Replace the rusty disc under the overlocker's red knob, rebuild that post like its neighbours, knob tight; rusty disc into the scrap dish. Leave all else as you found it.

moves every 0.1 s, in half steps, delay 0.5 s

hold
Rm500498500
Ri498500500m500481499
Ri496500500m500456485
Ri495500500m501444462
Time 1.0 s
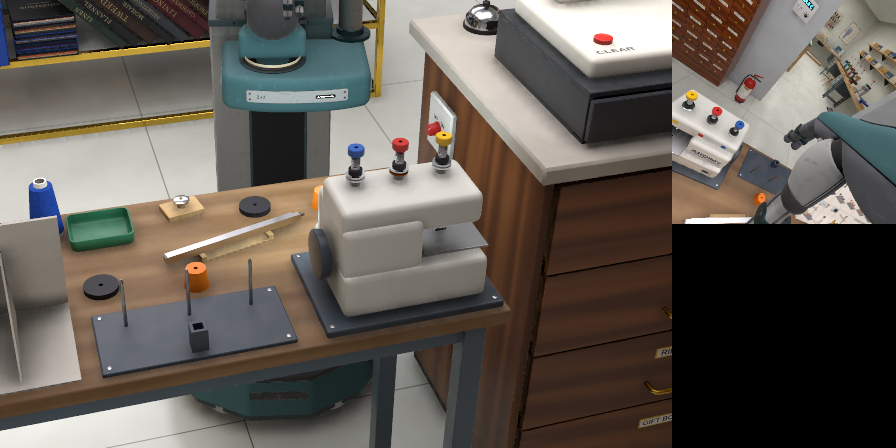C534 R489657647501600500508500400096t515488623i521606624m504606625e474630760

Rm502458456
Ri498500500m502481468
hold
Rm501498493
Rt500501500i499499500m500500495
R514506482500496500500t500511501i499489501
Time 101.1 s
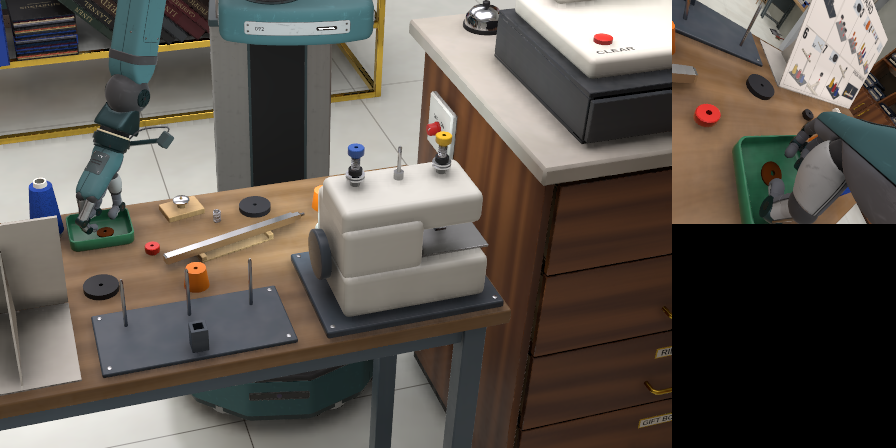C534 R405764644500600500450500414020t517523606i517571608m507544573e437633706

R573466550502492499500
R583480558500490500500
R588486561500488500500
R588488561502488499500
R572498549502490499500
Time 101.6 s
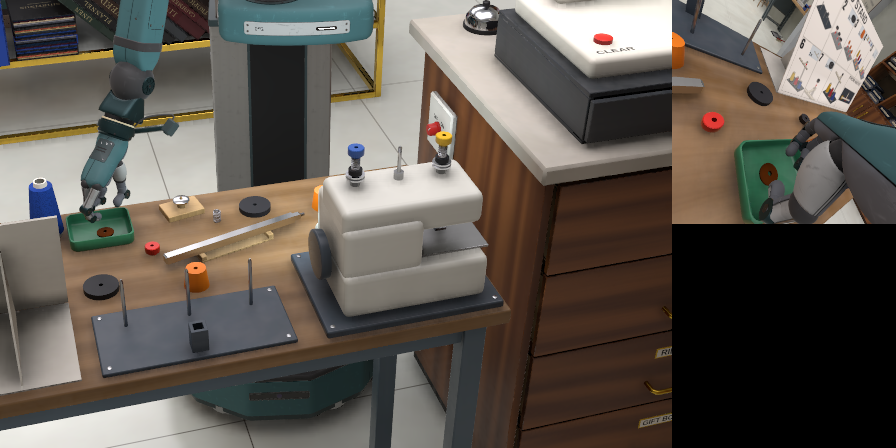C534 R411756648500600500452500412024t516520606i516574608m507544574e441625710

R551510532502492499500
R528510517
R512504506
hold
R502500499500500500500
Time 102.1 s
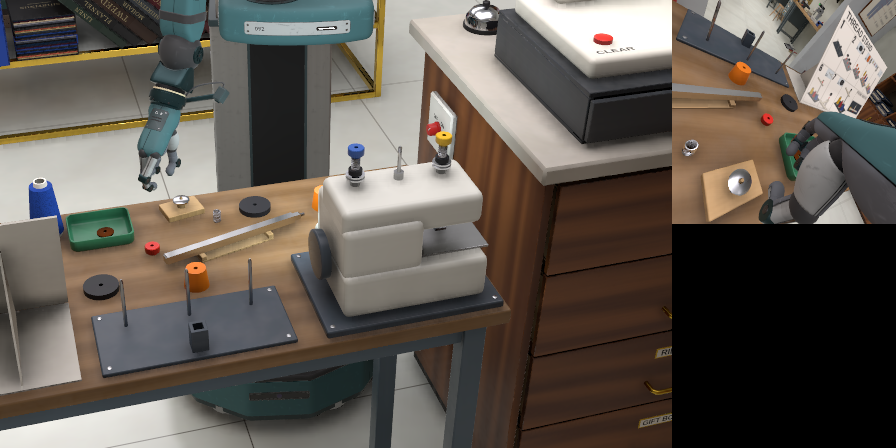C534 R433752664500600500461499408024t516520606i516575608m507544574e451616715

hold
R500504497
R500520493
R500536487500498500500
R500542487
R501540492
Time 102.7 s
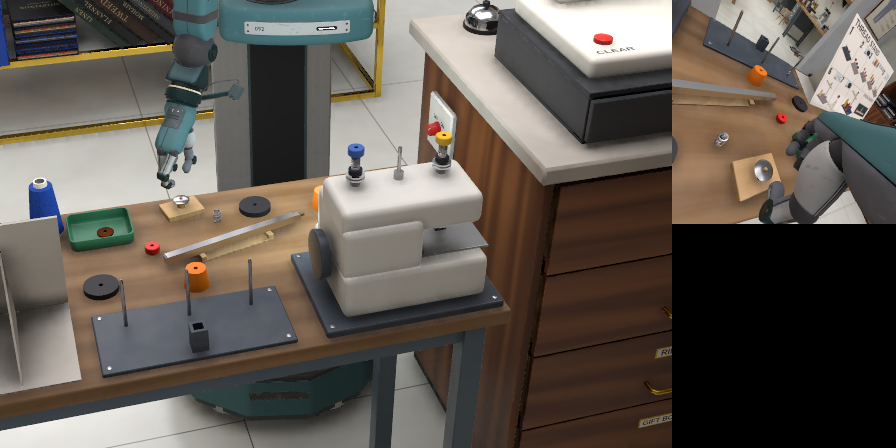C534 R436754666500600500463500407024t516520606i516575608m507544574e452616715

R500526497
R500512500
R500504500
hold
hold
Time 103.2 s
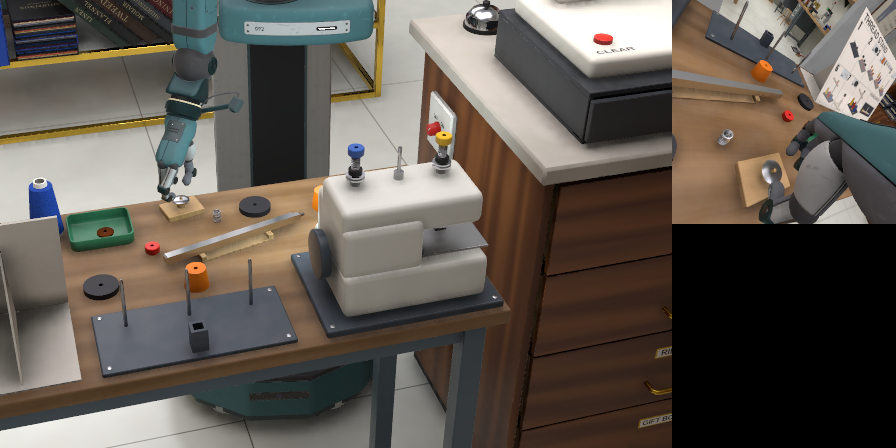C534 R436761663500600500464500407024t516520606i516575608m507544574e450623708

Rt501511500i501488500
hold
hold
Rt500501500i500499499
Rt500497499i501498498m500500499
Rt500498498i501496497m500500497
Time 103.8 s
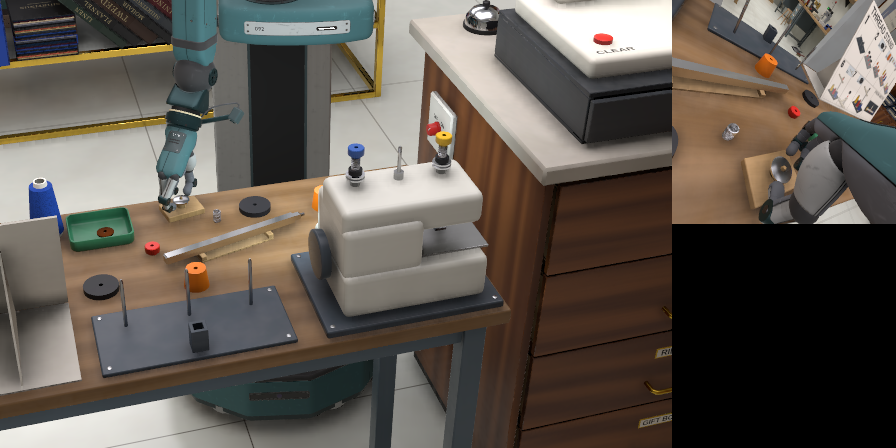C534 R436764663500600500464500407024t516520606i516574608m507544574e449625707

Ri501496499
Rt500503499i500496500m500500497
Rm500500497
Rm500500497
Rm500500497
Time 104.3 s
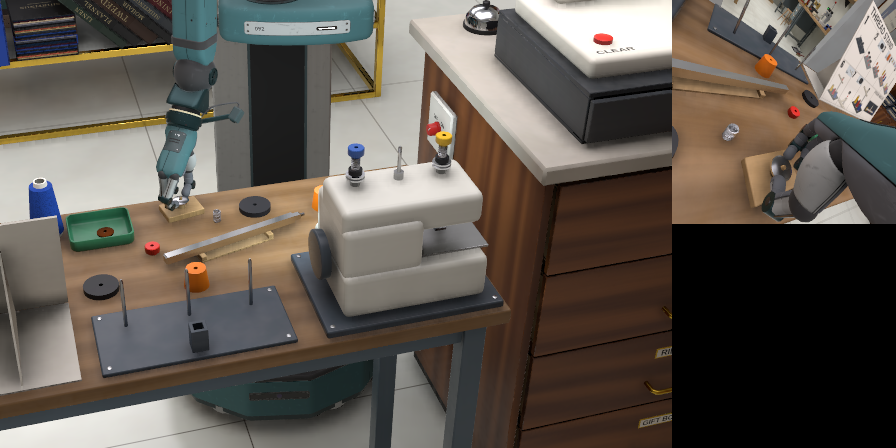C534 R436764663500600500464500407015t517525607i518566607m507544573e449625707

R500496500i501496498m500500497
R500484500m500500497
R509462496500498500500
R523442488500492500500
R540432477502488499500
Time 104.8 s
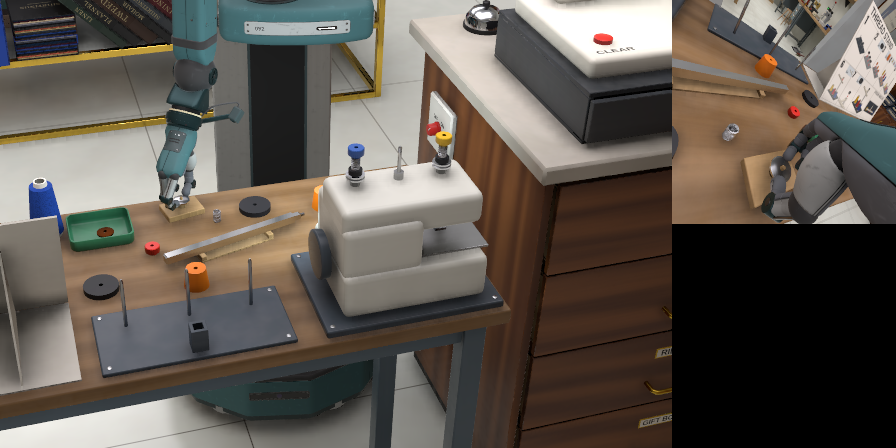C534 R437764663500600500464500407013t517526606i517565608m507544568e449625707

R557432470502484499500
R569436466503482500500
R572438463504480499500
R574436462503482498500
R574434462502482499500
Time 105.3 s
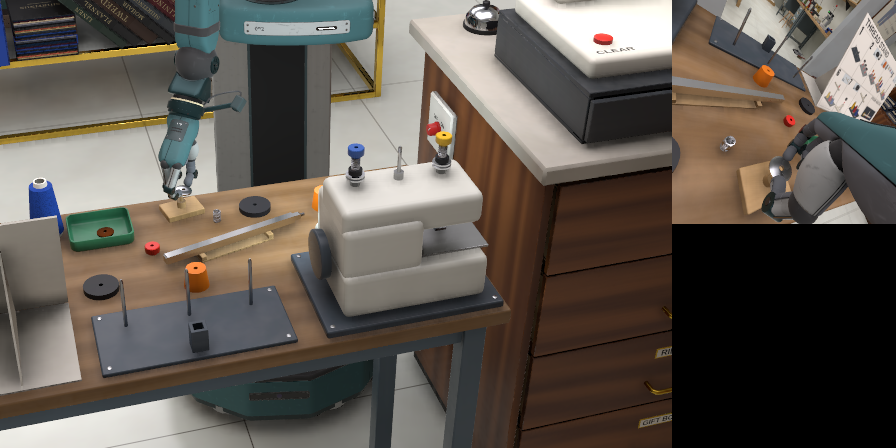C534 R440754661500600500467500405013t517526606i518564608m507544565e455615714

R575436464502482499500
R576436461502482499500
R576436461502482499500
R575436464503484500500
R575438464504484499500
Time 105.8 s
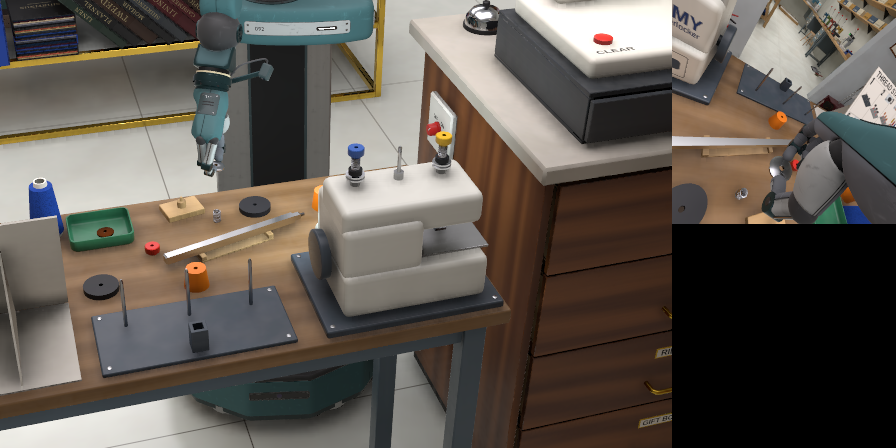C534 R458736652500600503484503401013t517526606i518564608m507544565e467606724

R575438464502486499500
R577438462502486499500
R580442463503484500500
R581446462503484500500
R582452459504486499500
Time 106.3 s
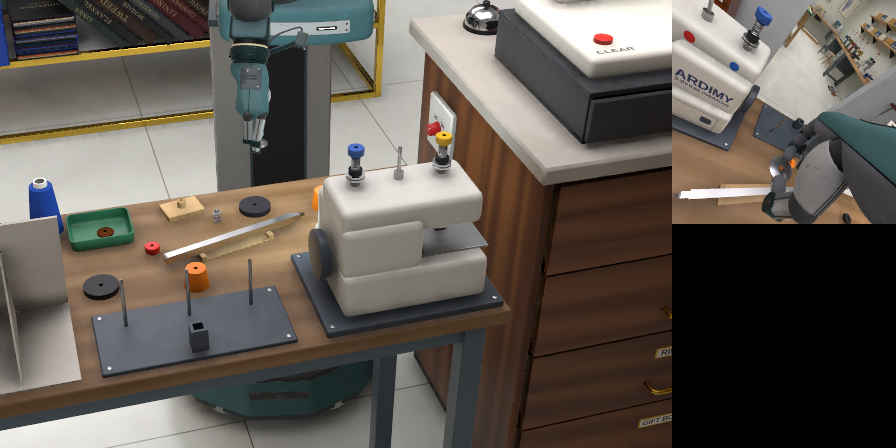C534 R478718642499600505501505400013t517526606i518564608m507544565e474602730

R588460457504486499500
R589470456504486499500
R592482456506486501500
R594492455506486501500
R586510458506488501500
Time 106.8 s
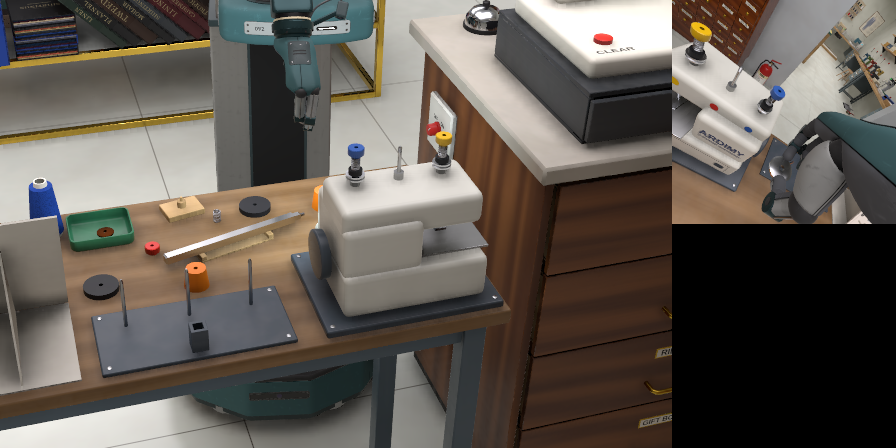C534 R496704632498600507514507401013t517526606i518564608m507544565e479602730

R574532465504490502500
R550538477503492500500
R523530490
R504516499
hold
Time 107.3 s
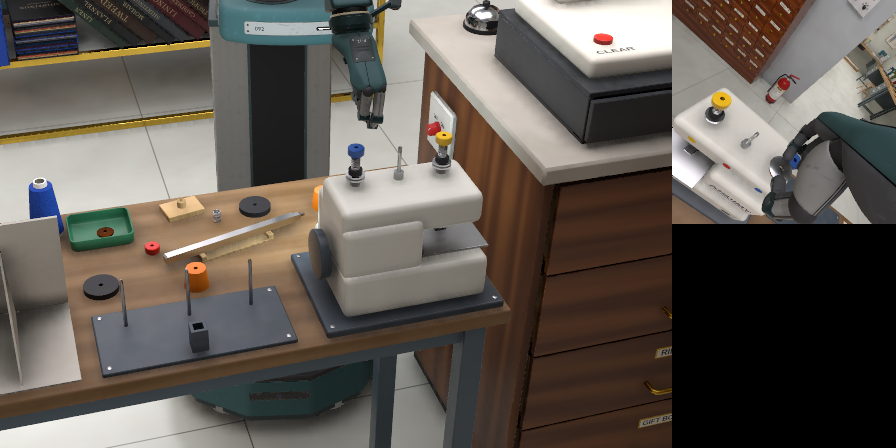C534 R522697619496599513528514405013t517526606i518564608m507544565e490613717

R500500500t501502499i500497499m500501499
hold
hold
hold
R498502501
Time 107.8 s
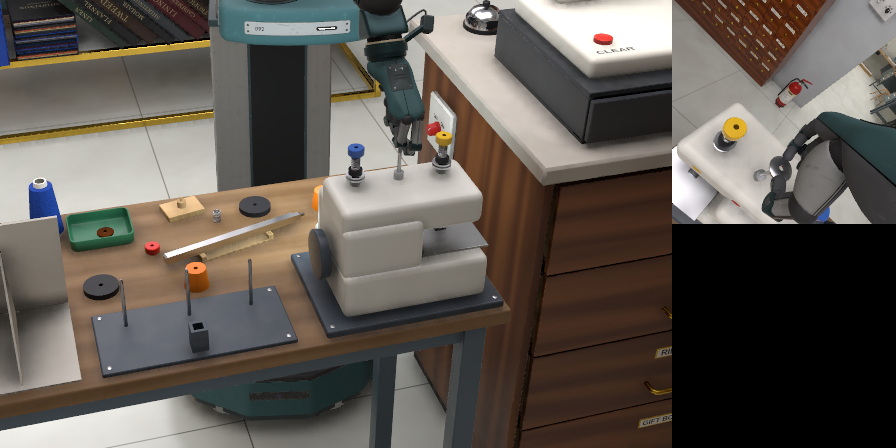C534 R531704615495599515532516407013t517526606i518564608m507544565e493618711

R498504501
R500506500
R500506500
R500506500
R500506500
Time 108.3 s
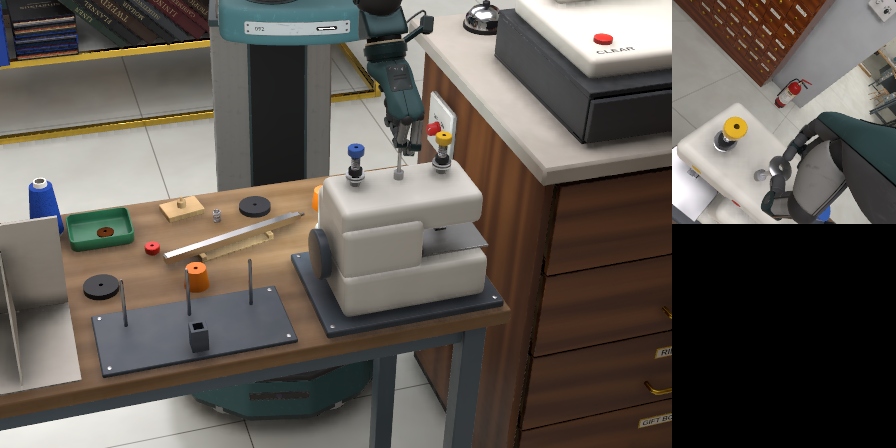C534 R531704615495599515532516407013t518527607i518565608m507545564e493618711

R500508500
R502510499
R502512499
R502512499
R500512500496500498500
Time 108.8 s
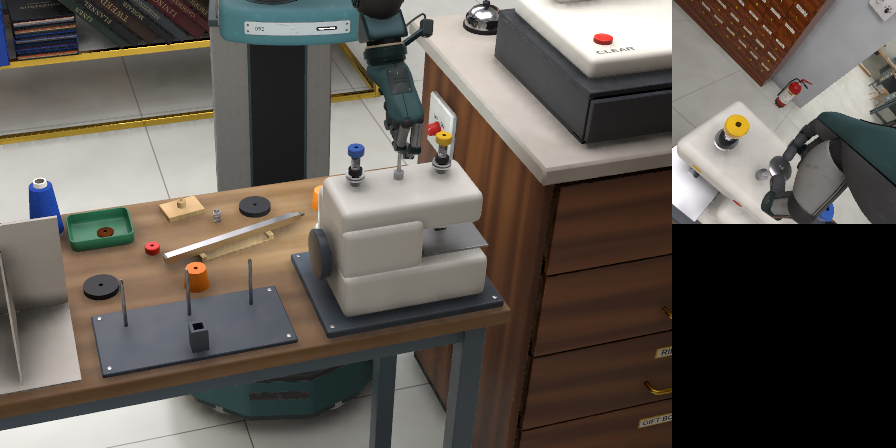C534 R531706615495599515532516407013t518527607i518565608m507545564e494619711

R501512502489500496500
R500512503484500495500
R500510503484500495500
R498512501488500497500
R498512501490500497500
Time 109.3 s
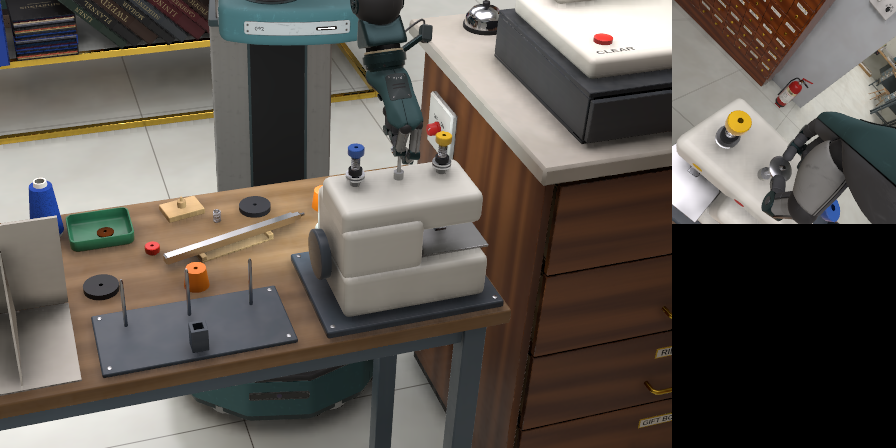C534 R531708615495599515532515407013t517526607i518564608m507545564e494619711

R500510500
R500510500497500500500
R500512500
R500512500
R500510500
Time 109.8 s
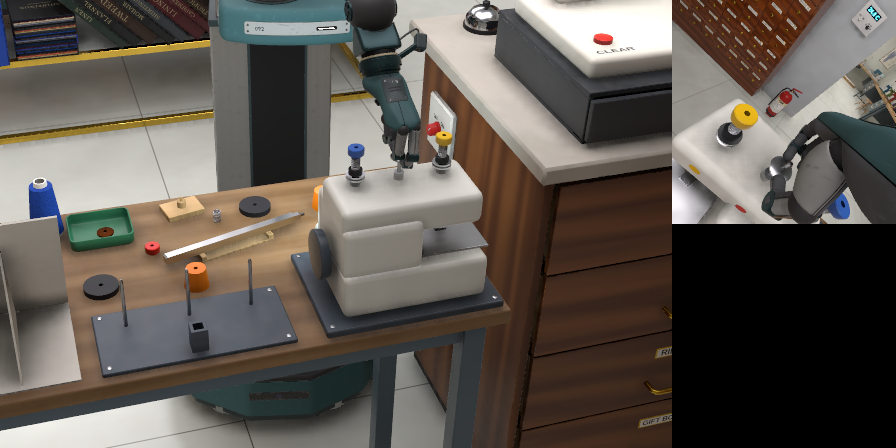C534 R531711615499600502533502406013t518527607i517565608m507545564e493616713

R500510500
R500512500
R500510500
hold
hold
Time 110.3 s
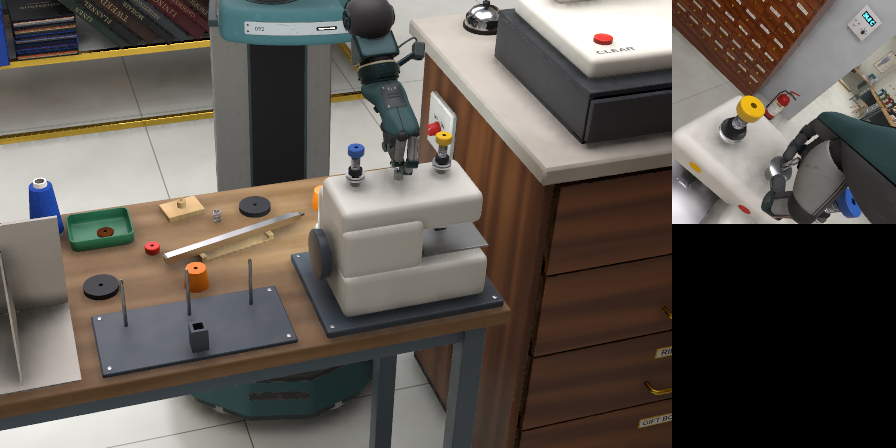C534 R531714614500600500533500406013t518527607i517565608m507545564e493617712

Rt500501499
Rt500500499i500499500
Rt500499500i500501500
Rt500497500i500503500
Rt499495501i499505500
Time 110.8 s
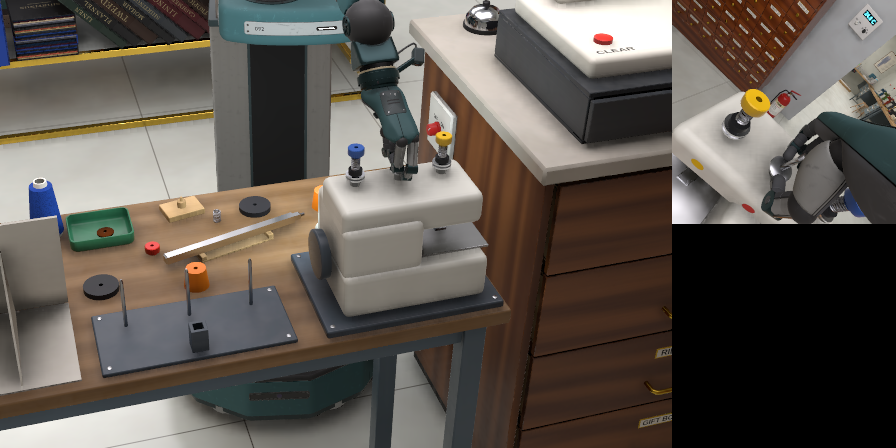C534 R531716614500600500533500406013t518527607i517565608m507545564e493618712

Rt499497500
Ri499504500m500499504
Rm500500506
Rm500500506
Rm500500506
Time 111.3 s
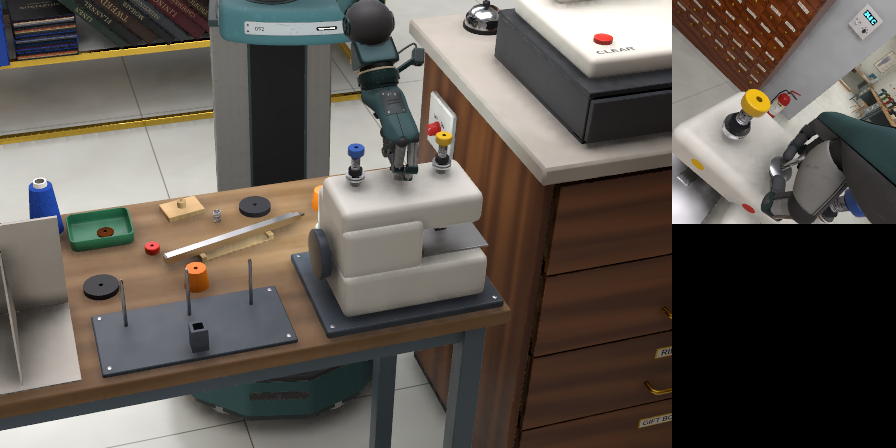C534 R531716614500600500533500406015t518526606i517566608m507545564e493618712

hold
Rm500499503
hold
R500496500
R500480500
